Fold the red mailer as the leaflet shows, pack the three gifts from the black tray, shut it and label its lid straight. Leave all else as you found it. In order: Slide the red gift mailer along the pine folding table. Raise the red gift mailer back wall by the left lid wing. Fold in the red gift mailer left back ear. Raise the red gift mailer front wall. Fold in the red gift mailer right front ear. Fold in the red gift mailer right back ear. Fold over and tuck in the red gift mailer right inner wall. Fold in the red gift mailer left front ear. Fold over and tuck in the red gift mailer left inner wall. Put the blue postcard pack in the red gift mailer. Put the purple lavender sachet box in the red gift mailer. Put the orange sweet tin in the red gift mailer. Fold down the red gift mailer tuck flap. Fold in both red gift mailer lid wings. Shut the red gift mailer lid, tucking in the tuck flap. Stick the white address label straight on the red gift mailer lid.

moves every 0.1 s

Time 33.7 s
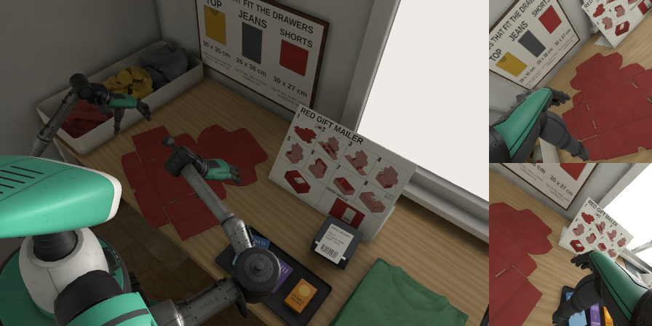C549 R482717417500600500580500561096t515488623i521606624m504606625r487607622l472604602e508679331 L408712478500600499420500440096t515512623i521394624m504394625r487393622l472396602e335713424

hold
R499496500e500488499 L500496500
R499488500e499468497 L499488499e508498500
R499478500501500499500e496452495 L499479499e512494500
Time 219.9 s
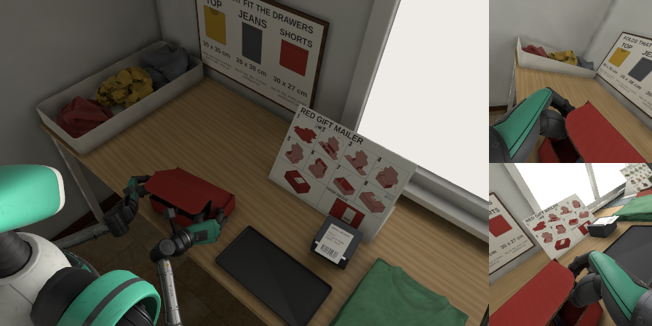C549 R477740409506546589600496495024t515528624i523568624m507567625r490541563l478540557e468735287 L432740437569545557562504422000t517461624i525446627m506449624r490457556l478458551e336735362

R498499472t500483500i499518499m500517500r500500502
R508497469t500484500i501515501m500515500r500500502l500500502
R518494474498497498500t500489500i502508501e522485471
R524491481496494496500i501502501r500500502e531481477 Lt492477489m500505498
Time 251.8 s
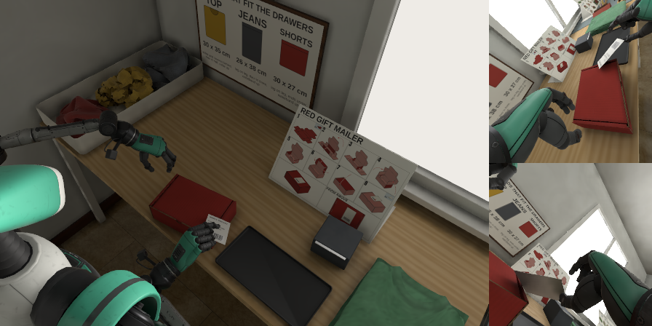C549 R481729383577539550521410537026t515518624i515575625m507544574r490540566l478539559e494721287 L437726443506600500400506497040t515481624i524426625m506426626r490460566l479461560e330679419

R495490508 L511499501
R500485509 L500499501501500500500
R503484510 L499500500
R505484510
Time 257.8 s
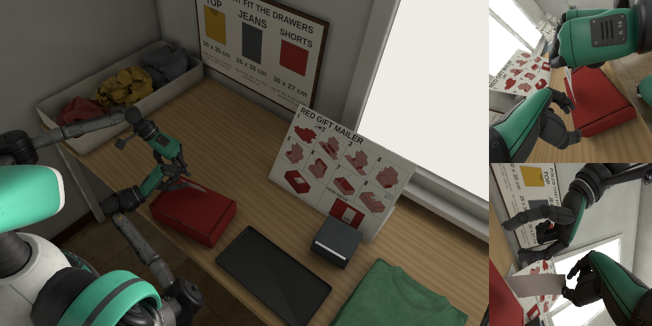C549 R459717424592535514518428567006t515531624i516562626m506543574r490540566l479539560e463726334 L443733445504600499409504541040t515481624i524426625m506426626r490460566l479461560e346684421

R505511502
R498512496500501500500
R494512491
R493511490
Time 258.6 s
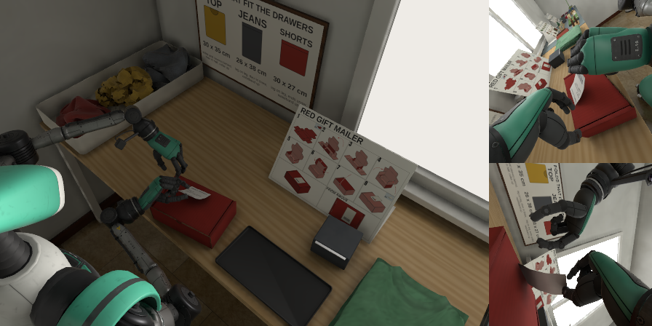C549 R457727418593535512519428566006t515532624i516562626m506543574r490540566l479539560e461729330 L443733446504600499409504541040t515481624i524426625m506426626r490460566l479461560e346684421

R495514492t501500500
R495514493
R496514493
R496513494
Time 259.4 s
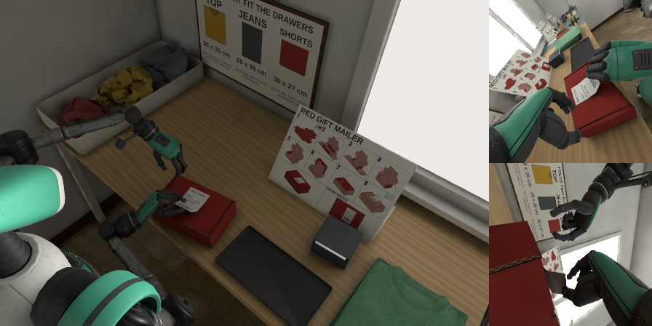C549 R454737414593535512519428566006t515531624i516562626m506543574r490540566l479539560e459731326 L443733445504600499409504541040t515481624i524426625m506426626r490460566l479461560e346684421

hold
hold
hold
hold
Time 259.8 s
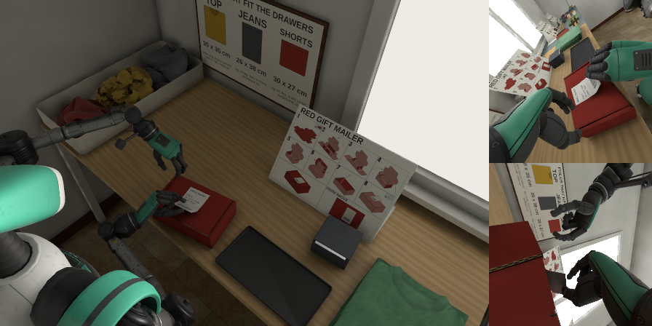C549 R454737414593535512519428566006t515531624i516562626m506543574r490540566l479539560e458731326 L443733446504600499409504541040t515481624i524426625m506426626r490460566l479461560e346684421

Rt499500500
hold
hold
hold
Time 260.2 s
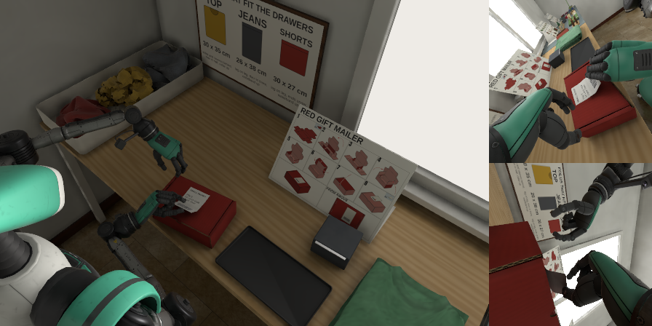C549 R454737414593535512519428566006t514531624i516562626m506543574r490540566l479539560e458731326 L443733446504600499409504541040t515481624i524426625m506426626r490460566l479461560e346684421

Rt501500500 L517506488
L535512477
R500500500 L545516470
L543515472
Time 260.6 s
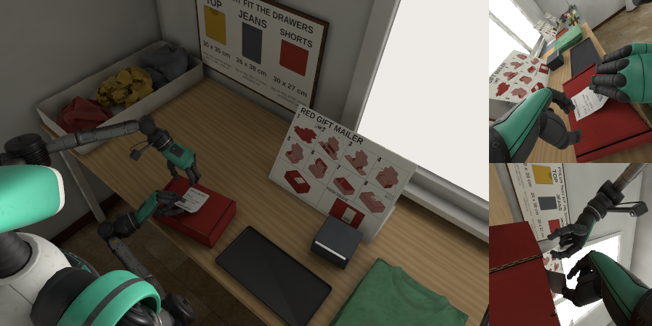C549 R454737414593535512519428566007t515531624i516562626m506543574r490540566l479539560e458731326 L456737437503600499409503541040t515481624i524426625m506426626r490460566l479461560e354687421

L532516478e526505496
L520518486
L508518494
L502517498
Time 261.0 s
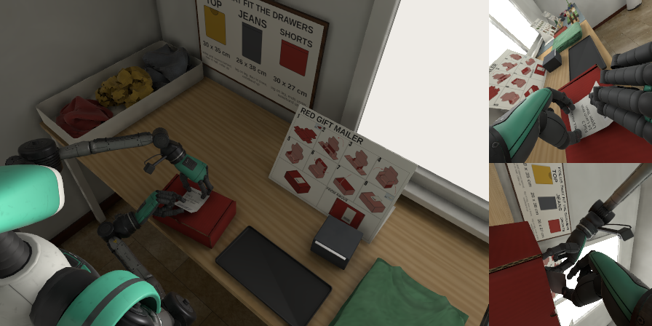C549 R454737414593535512519428566007t515531624i516562626m506543574r490540566l479539560e458731326 L464744432503600499409504541040t516481624i524426625m506426626r490460566l479461560e362689419

Rt501501500 L500510500500500500500
hold
Lt499500501
Lm500499500
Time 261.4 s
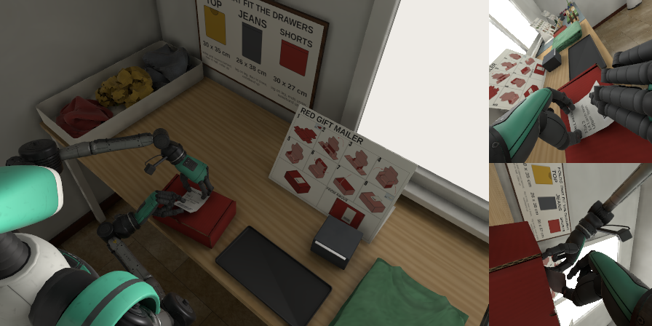C549 R454737413593535512519428566006t515531625i516562626m506543574r490540566l479539560e458731326 L464744432503600499409503541040t516481624i524426625m506426625r490460566l479461560e363690419

L499508501t499499501
hold
L499507501
Rt500500499 L499506500t498499500
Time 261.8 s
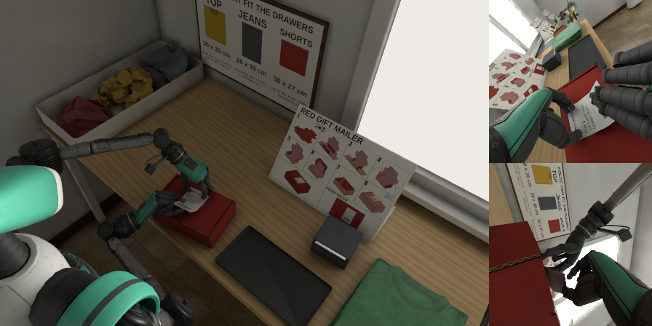C549 R453737413593535512519428566006t516532624i516562626m506543574r490540566l479539560e458731326 L464744432502600499409502541040t516481625i524426625m506425625r490460566l479461560e363690419

hold
Rt499500500
hold
hold
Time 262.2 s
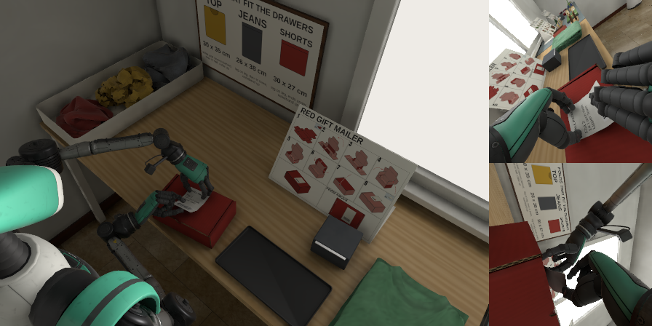C549 R453737414593535512519428566006t515531624i516562626m506543574r490540566l479539560e458731326 L464744432502600499409503541040t515481625i524426625m506425625r490460566l479461560e363690419

L496506496
L494506492
L492505489t500499500
L492505487
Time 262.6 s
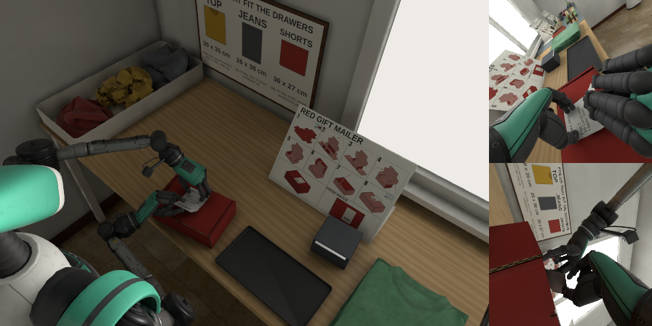C549 R454737414593535512519428566006t515532624i516562626m506543574r490540566l479539560e458731326 L462745429503600500409503541039t509479624i524426625m506425625r490460566l479461560e360690419

L492505487t506500501
L492505488t507501501
L494505492t506501501
Lt506502501
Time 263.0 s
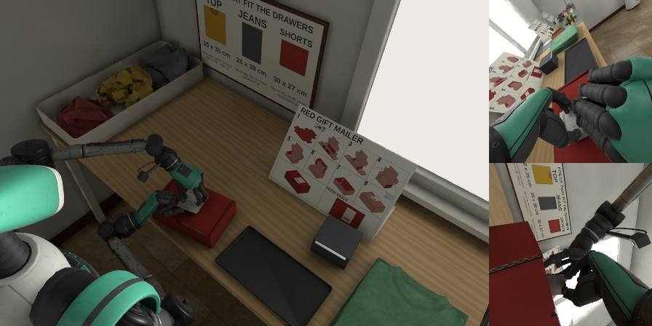C549 R454737414593535512519428566006t515531624i516562626m506543574r490540566l479539560e458731326 L460745425503600500409503541038t513479624i524426625m506426625r490460566l479461560e357691419

Lt505502500
Lt505502500
Lt505503500
R498500498
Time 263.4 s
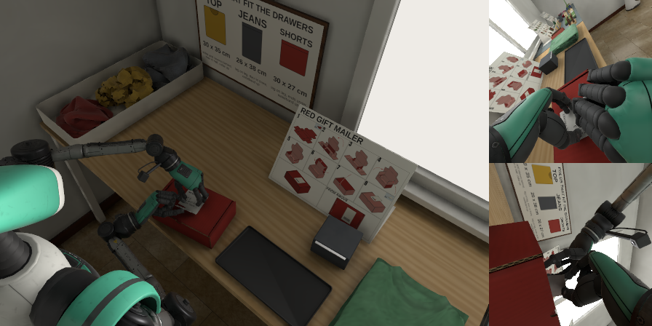C549 R454737414593535512519428566008t515530625i516562626m506543574r490540566l479539560e458731326 L460745425503600499409503541039t516480624i524426625m506425625r490460566l479461560e357691419

R496500496 L498506499
R495499495 Lt502502501
R495499494t499503499
R495500494 Lt500502501
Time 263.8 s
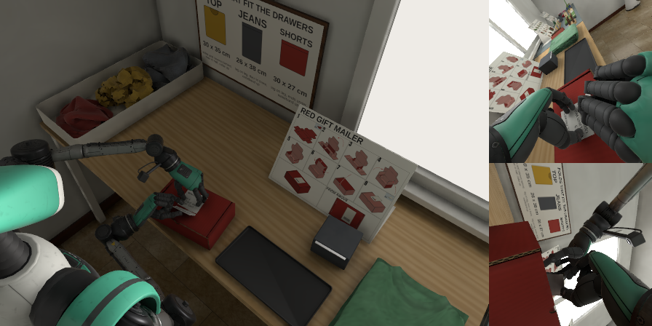C549 R452738411593535512519428566009t517529625i516562626m506543574r490540566l479539560e458731325 L460745425503600499409503541040t519481624i524426625m506425625r490460566l479461560e357691419

R495500494t497504499
R495499494t497505499 Lt498502501
R495499495t498503499 Lt497501501
R497501497t501500500
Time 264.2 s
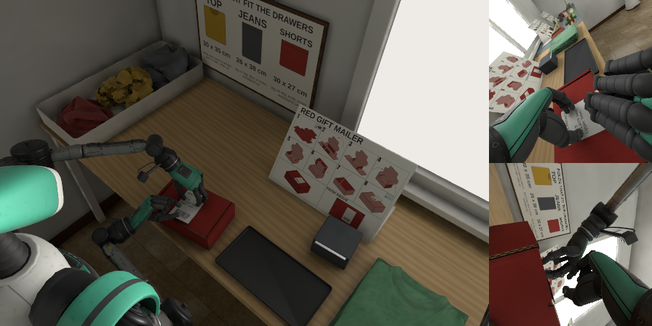C549 R450737409593535512519428566005t514533624i516562626m506543574r490540566l479539560e458732324 L460745425503600499409503541040t518481625i524426625m506425625r490460566l479461560e357691419

Rt501498500 Lt497502500
Lt496502500
hold
R501500501
Lt495502500
R502500502 L499507502
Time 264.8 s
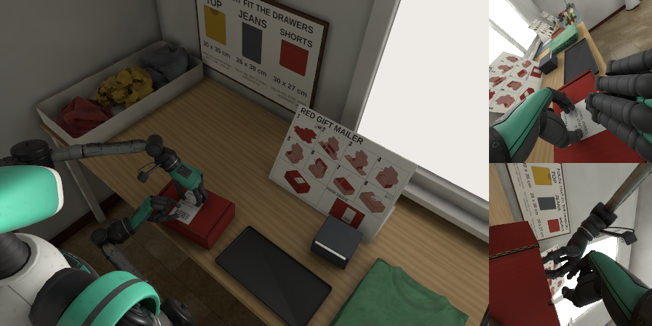C549 R450738409593535512519428566006t515531624i516562626m506543574r490540566l479539560e457732324 L460745425503600499409503540040t517481625i524426625m506425625r490460566l479461560e357691419

hold
Lt494501499
hold
hold
Lt494501500
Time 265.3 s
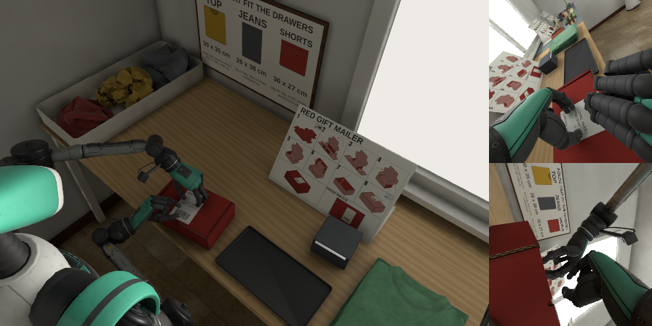C549 R451738409593535512519428566006t515531624i516562626m506543574r490540566l479539560e458732324 L460745425502600499409503540040t516481624i524426625m506425625r490460566l479461560e357691419

R502496491t500495500i499506499e499506487
R506487473t500489500i499511499e504510471
R515482461t500489500i500511500 L497506499
R527481462 L494506494500500499500t493501501
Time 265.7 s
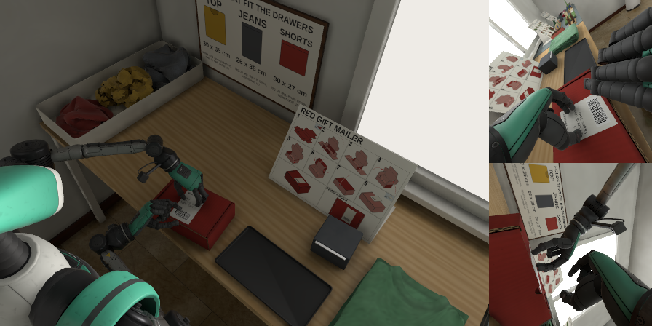C549 R453733400593536512519428567020t515522624i515571625m506543574r490540566l479539560e460735315 L460745424503600499409503540040t515480624i524426625m506425625r490460566l479461560e356691419

R537485468i500503500e524502459 L492506489e488500501
R543488473e516502453 L491506487499499500500t498502501
R546489475500501499500e519497456 L490506486499499500500t503503501
R547488477e529491465 L490505485499498500500t506503501
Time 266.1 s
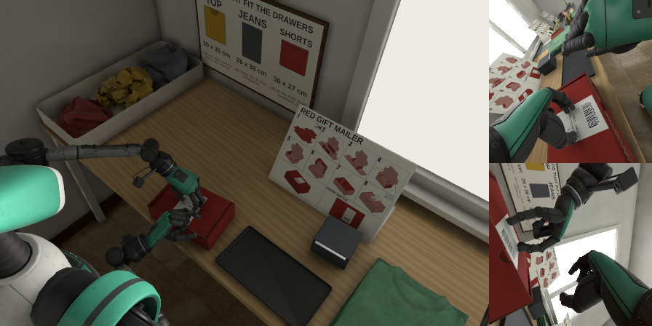C549 R470728388593536512519428567025t515519624i515574625m506543574r490540566l479539560e470735297 L457745420503600500408503539039t505480624i524426625m506425625r490460566l479461560e352690420

R547488477e535485469 L490505485t508502501
R547490477e535481469 L490505485498498500500t509502501
R537491482e527483476 L490504485t511502501
R518495491 L490504484499498500500t512501501
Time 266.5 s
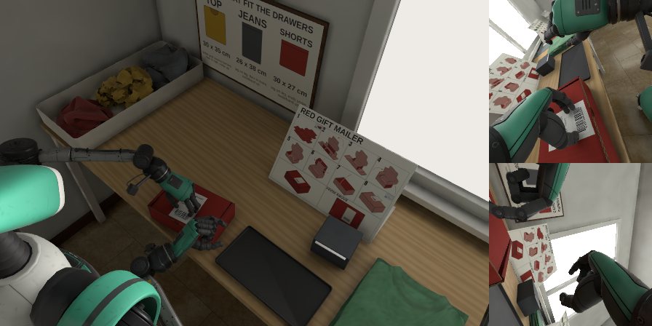C549 R488723380593535512519428567025t515519624i515574625m506543574r490540566l479539560e484728285 L454745414503600499407503537041t510481624i524426625m506425625r490460566l479461560e348690419

L493504491t510501501
L499504502t508500500
L505504511499499500500
L508504514
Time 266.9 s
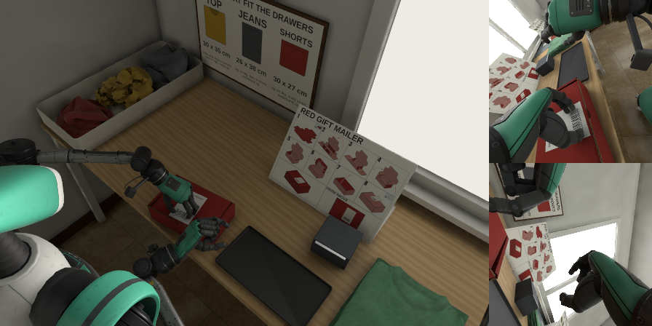C549 R488723379593535512519428566025t515519624i515574625m506543574r490540566l479539560e484727285 L453745414503600499407503536041t522482624i524426625m506425625r490460566l479461560e347690419

L508504516
L508504517500499499500
L508504517t496499501
L508504517t494499501
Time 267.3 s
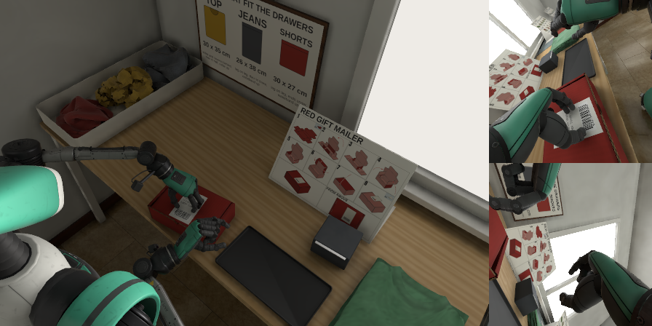C549 R489723379593535512519428566025t515519624i515574625m506543574r490540566l479539560e484728285 L457745420503600499406503534041t525482624i524426625m506425625r490460566l479461560e351690419

L508505516t493499501
L508505517500499500500t491499500
L508505517t489500500
L508506518500499499500t488500500
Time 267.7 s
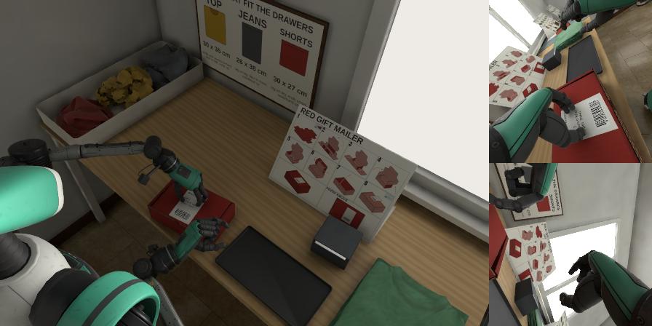C549 R488723379593535512519428566025t515519624i515574625m506543574r490540566l479539560e484728285 L460745425502600499406502533040t521480625i524426625m506425625r490460566l479461560e356690419

L504494515t487500500
L497473511500499499500t488500499e493487505
L483461511500495497500t495500500e475482507
L464468515500490495500t504500500e453486503
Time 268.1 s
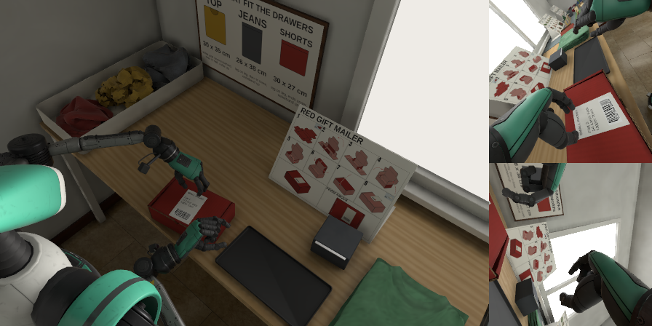C549 R489723379593535512519428567025t515519624i515574625m506543574r490540566l479539560e484728285 L459736431504600499405504530040t508480624i524426625m506425625r490460566l479461560e353686421

L449481519499487494500t506500500e440493497
L445486521499486494500t505500500e438493492
L446488522499485494500
R501500500 L447487522499485494500
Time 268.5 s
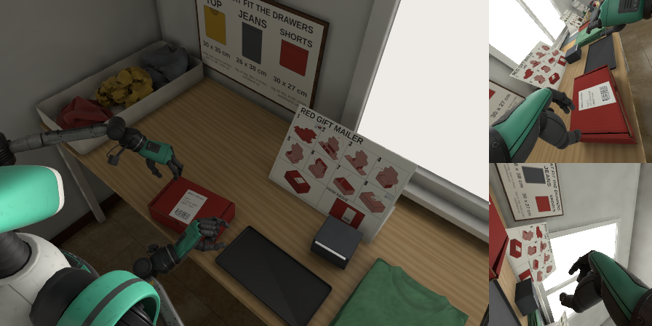C549 R488723379593535512519428566025t515519624i515574625m506543574r490540566l479539560e484728285 L438729439513599500401513511040t515480624i524426625m506425625r490460566l479461560e328683418

L446488521498486495500
L446488521498486495500
L458491517499489496500
L479495509
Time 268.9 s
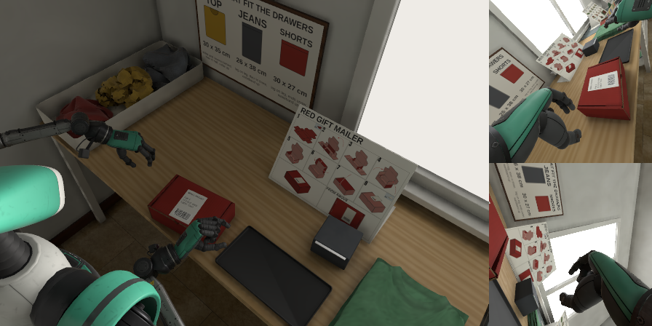C549 R489723379593535512519428566025t515519624i515574625m506543574r490540566l479539560e484728285 L417724447521598502403521491040t515480624i524426625m506425625r490460566l479461560e309678408

hold
hold
hold
hold
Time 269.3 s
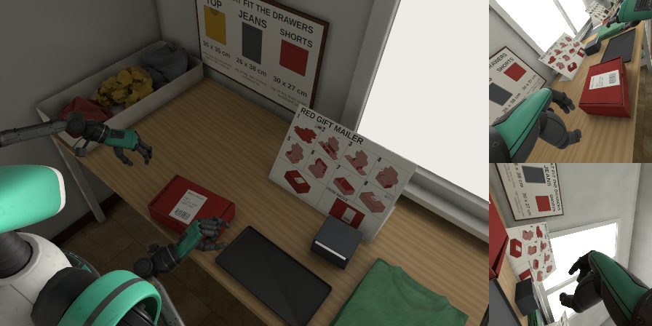C549 R489723379593535512519428566025t515519624i515574625m506543574r490540566l479539560e484728285 L417724447521598502403521491040t515480624i524426625m506425625r490460566l479461560e308677408

hold
R499499499
R499500499 L500500500
hold
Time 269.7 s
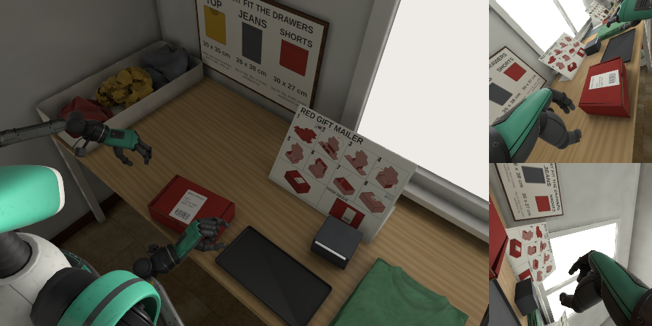C549 R488723379593535512519428566025t515519624i515574625m506543574r490540566l479539560e484728284 L416724447521598502403521491040t515480624i524426625m506425625r490460566l479461560e308677408

L500500500500499500500
hold
hold
hold
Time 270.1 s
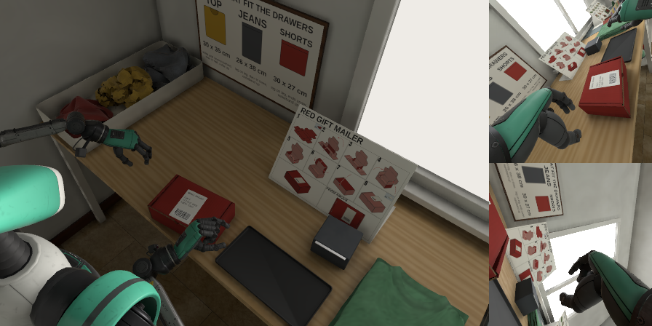C549 R488723379593535512519428566025t515519624i515574625m506543574r490540566l479539560e484728284 L416724447521598502403521490040t515480624i524426625m506425625r490460566l479461560e308677408

hold
hold
hold
hold
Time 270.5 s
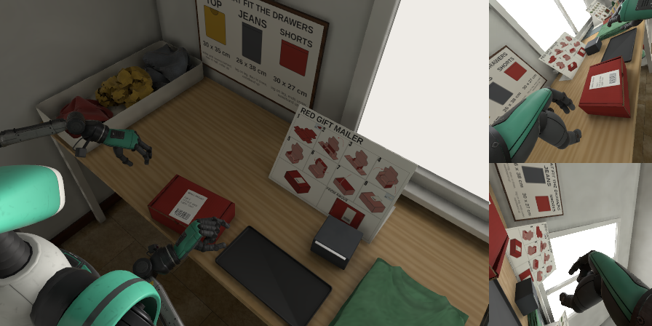C549 R488723379593535512519428566025t515519624i515574625m506543574r490540566l479539560e484728284 L416724447521598502403521490040t515480624i524426625m506425625r490460566l479461560e308677408

hold
hold
hold
hold
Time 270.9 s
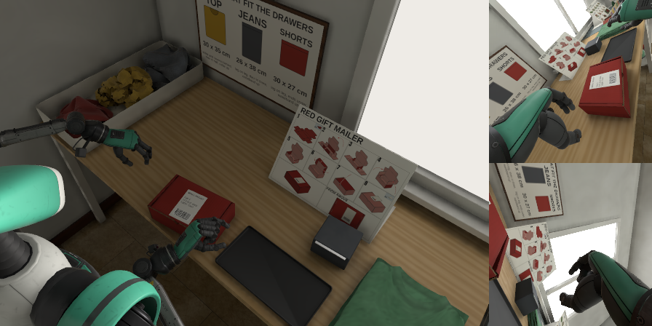C549 R488723379593535512519428566025t515519624i515574625m506543574r490540566l479539560e484728284 L416724447521598502403521490040t515480624i524426625m506425625r490460566l479461560e308677408

done
